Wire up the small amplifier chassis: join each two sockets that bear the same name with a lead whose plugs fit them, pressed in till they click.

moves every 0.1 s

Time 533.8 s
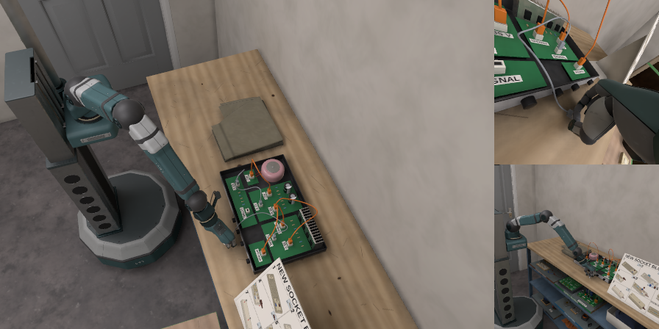C556 R477849396503600503571500429000t517541605i519551606m507544567e404738456

R500505500
R499505500t501492503m500500502
R499506500t501493504m499500502
Rt500493504m499500502
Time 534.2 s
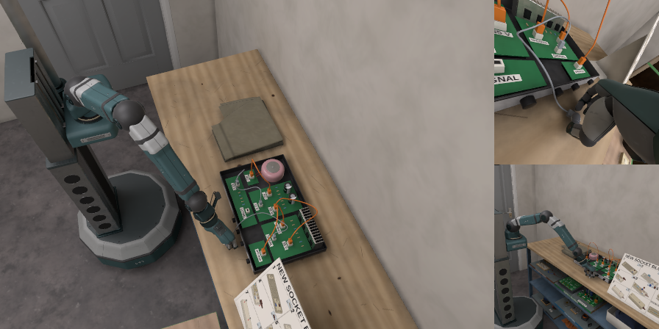C556 R477850396503600503570500429002t518536604i518561608m506544572e404738456

Rt500493504m500500502
Rt500493505m500500502
Rt500493505m500500502
Rt500493505
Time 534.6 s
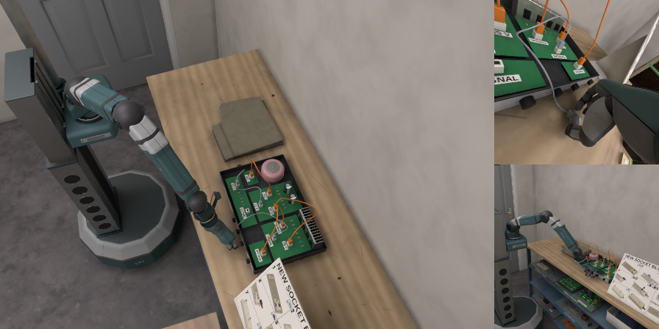C556 R477849396503600503570500429005t518533605i518562608m506543574e404738456

hold
Rt500494505i500499500
hold
hold
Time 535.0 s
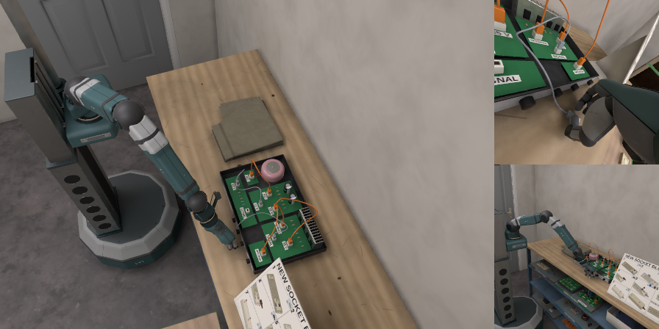C556 R477849396503600503571500429005t518532605i518561608m506543574e404738456

hold
Rt500495505
hold
hold
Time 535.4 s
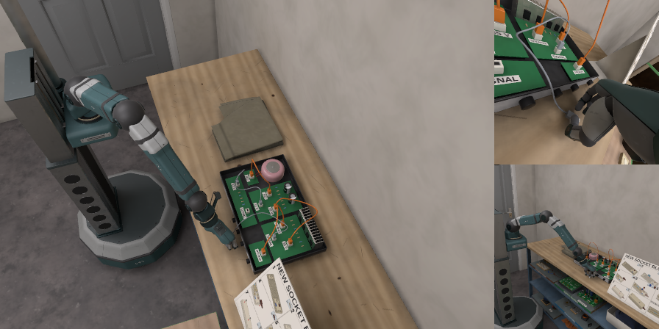C556 R477849395503600503571500429005t518532606i518561608m506543574e404738456

Rt500495504
Rt500496503
R499507502
R498506503t500496502
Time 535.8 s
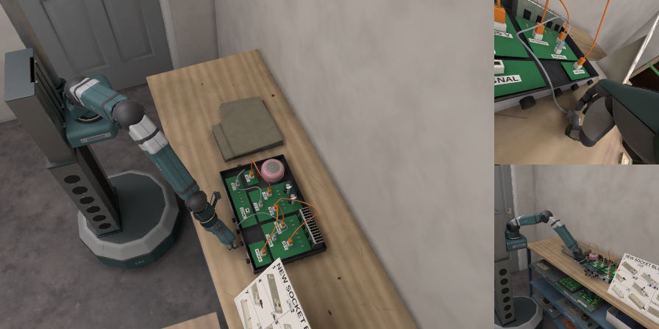C556 R477849396503600503570500429005t518533605i518561608m506543574e404738456

R498505503
R501504499t500496502
R502504498t500496502
R501506500
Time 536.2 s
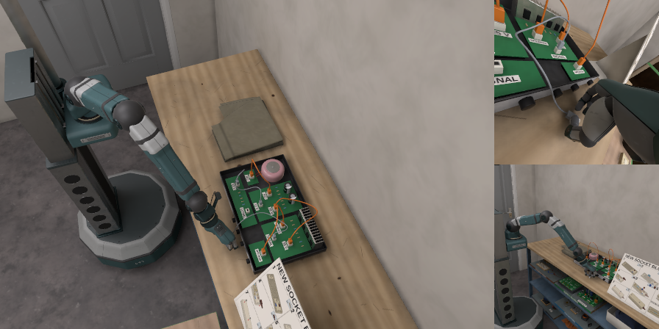C556 R477849395503600503571500429006t517532605i518561608m506543574e404738456

R498507502t500498501
Rt500499501
Rt501499501
hold
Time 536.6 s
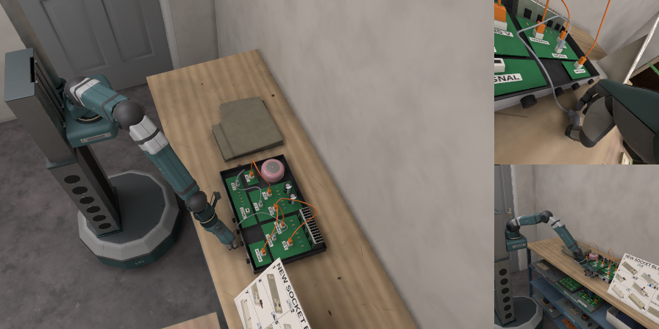C556 R477850396503600503571500429005t517533603i518561608m506543574e404738456

Rt501498501
hold
Rt500498502
Rt500496504i500501500
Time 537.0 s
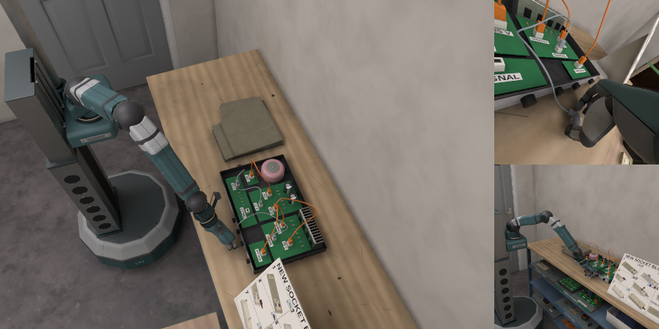C556 R477850396503600503571500429005t518533602i518561608m506543574e404739455

hold
Ri500501500
hold
hold
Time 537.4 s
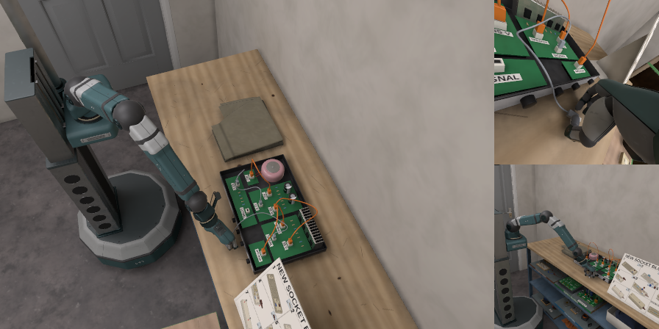C556 R477850396503600503571500429006t517532603i518562608m506544574e404738455

Rt500500503i500495500
Rt500501503
Rt500501503
Rt500502503
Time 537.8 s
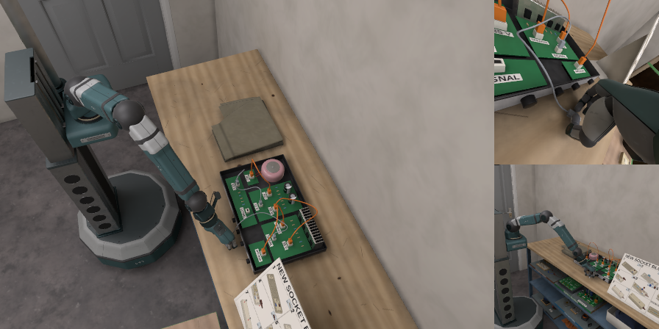C556 R477850396503600503571500429002t517534603i518558608m506544574e404738456

hold
Rt500502503i500499500
Rt500497503
Rt501499502i501497498m500500499
Rt500501501i501494497m500500497
Rt501503500i501493497
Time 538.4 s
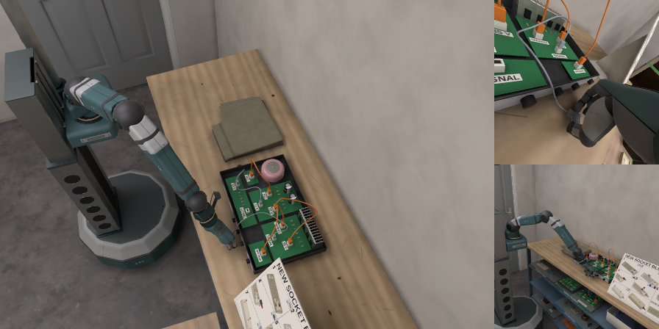C556 R477850396503600503570500429000t518537603i519556607m506544574e404738456

Rm500500497
Rt501502501m500500497
Ri501495498m500500497
Rm500500497
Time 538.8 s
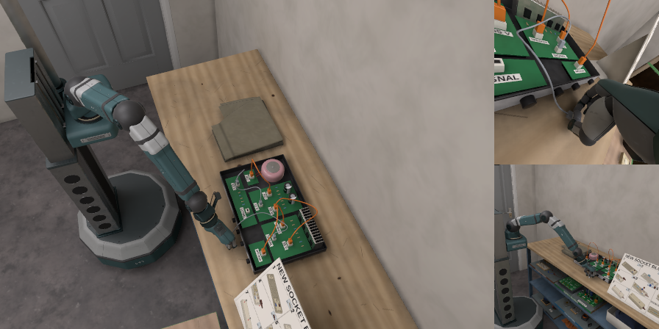C556 R477850396503600503571500429000t518541602i519553607m506544569e404739455

Rt500498503i501498500m500500497
Ri500499500m500500497
Rt500497503m500501498
Rt499496504i499504501m500499507
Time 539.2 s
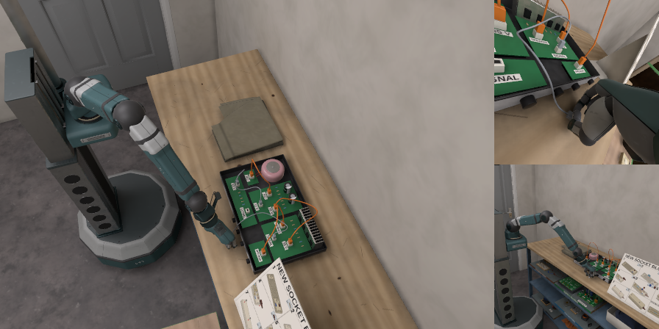C556 R477850396503600503571500429000t518541602i519553607m506544566e404739455

Rm500500507
R499503501t499485506i498512500m500500506
R499500501t499483507m500500502
R499498501t499481507m500500502
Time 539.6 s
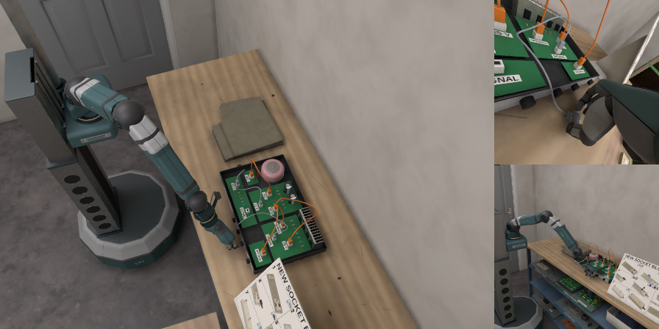C556 R477849396503600503571500429001t518536604i518561608m506544572e404738456

R500498501t500486503
R500498501t500490501
R500495500t500502498
R500494500t500507498
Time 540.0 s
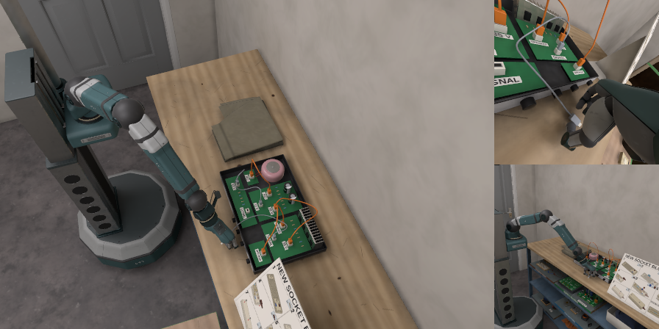C556 R477848396503600503571500429019t517520608i517566608m506543574e403737456

R500494500t500508498
R500493500
R500491500
R500492500
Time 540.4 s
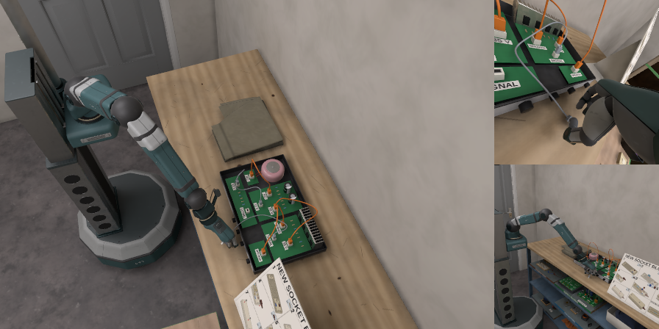C556 R477845396503600503571500429012t517528606i517566608m506543574e403735457

hold
R500499500
hold
hold
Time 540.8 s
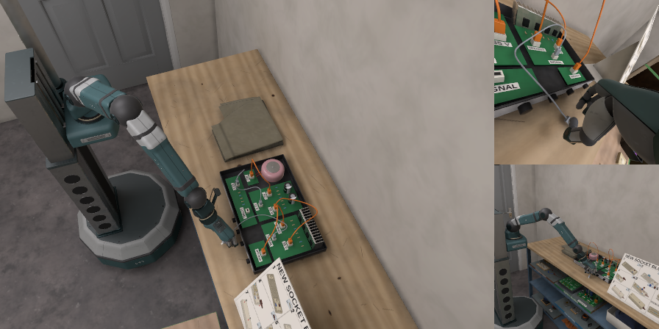C556 R477844396503600503571500429012t517528606i517566608m506543574e402734457

hold
hold
hold
R499500500499501498500
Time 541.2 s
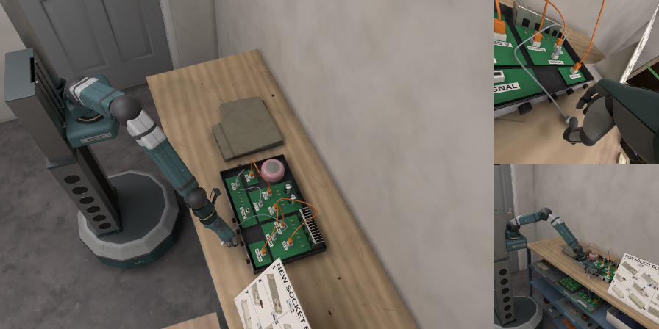C556 R477844396503600503571500429012t517528606i517566608m506543574e402734457

R498501501498501496500
R498503501496502494500
R497504501495503492500
R497505501495503491500
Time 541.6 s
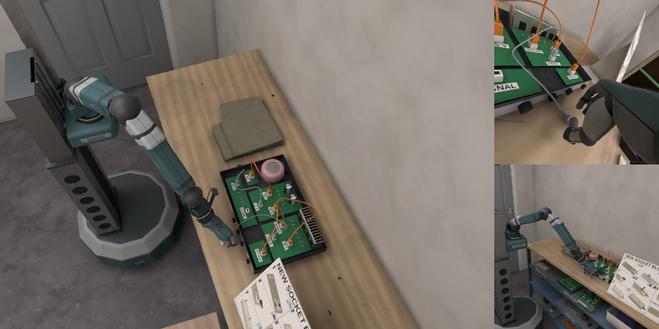C556 R477844396510599499569492428012t517528606i517566608m506543574e402733457

R497505501495503491500
R498509501497502494500
R499511501498501497500
R500510500
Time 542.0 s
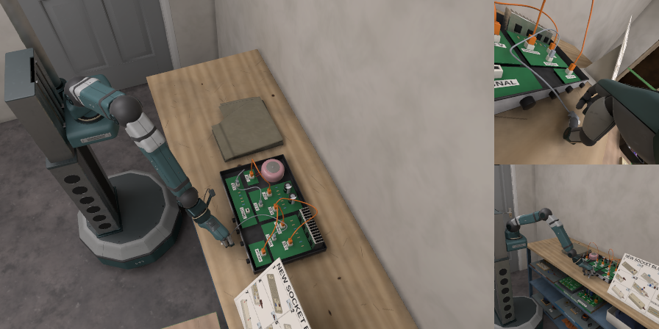C556 R476848396521597492565480426012t517528606i517566608m506543574e402734456

R500507500
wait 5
R500501500
hold
hold
